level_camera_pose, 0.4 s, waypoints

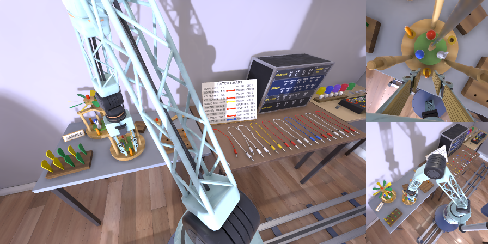R -309 651 533, 2 100 0, 85 -1 52, 42. Base. Camera 722, 0 64 77, 100 0 0
R423663383502600500585499552042 B500500500

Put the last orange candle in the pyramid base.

R425648384502600500585499552042
